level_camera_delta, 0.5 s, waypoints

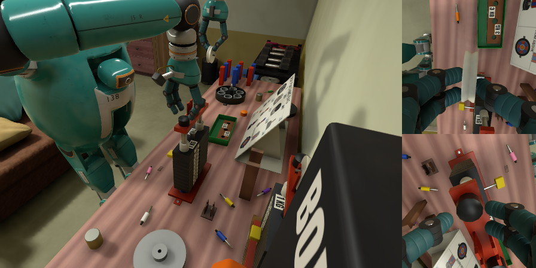R -31 291 493, 1 100 8, -76 -4 65, 32, tips 0 -25 146, 12 24 146, -12 24 146. L 48 210 824, -4 100 2, 92 4 -38, 9, tips 0 13 145, 12 -12 146, -12 -13 146. Base. Camera 623, 3 60 80, 100 -4 0

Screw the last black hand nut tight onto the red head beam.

R501518500496390493500t500501500i500500500m500499500 L500499500500500500491t500485493i500512495m500511496 B500500500
